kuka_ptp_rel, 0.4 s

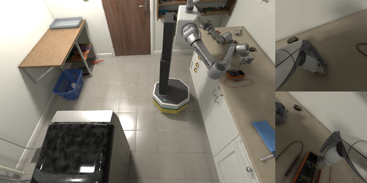R joints 43 64 -52 127 44 -66 52, 600 -227 1031, 0 0 -100, 94 35 0, 4, tips 17 36 122, 19 65 124, 7 47 80, -11 43 71. L joints 35 37 -60 111 15 -63 87, 612 59 905, 2 -38 -92, -100 -5 0, 0, tips 19 -44 122, 20 -58 124, 7 -48 73, -11 -45 65. Torso joints 820. Base. Camera -42 -1453 2017, -20 60 -78, 97 22 -9

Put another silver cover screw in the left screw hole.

R: GRIP(3.8)
L: PTP_REL {A1 -0.03, A2 -0.03, A3 0.07, A4 0.04, A5 0.00, A6 -0.07, A7 -0.06}
L: GRIP(6.8)
L: SET_thumb({thumb_x -1.5, thumb_y 9.3, thumb_z 0.0})
L: SET_index({index_x -1.5, index_y -9.8, index_z -0.1})
L: SET_middle({middle_x 0.0, middle_y 0.5, middle_z 5.1})
L: SET_ring({ring_x 0.0, ring_y -0.6, ring_z 2.3})
